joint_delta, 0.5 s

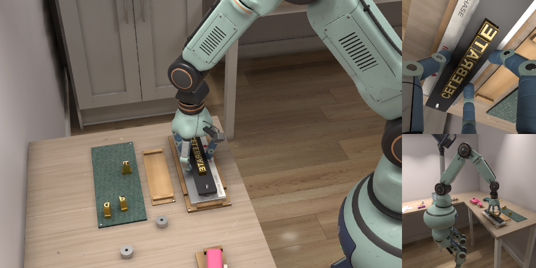R joints 19 27 112 4 34 -39, 409 -154 49, -2 -1 -100, 96 29 -2, 58, tips 0 -36 150, 33 19 147, -33 19 147. Torso joints 263. Base. Camera 320 775 922, 6 -76 -65, -100 -7 0

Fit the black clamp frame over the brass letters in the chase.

R500503500500496500514t500491499i507504500m493504500 B500500500
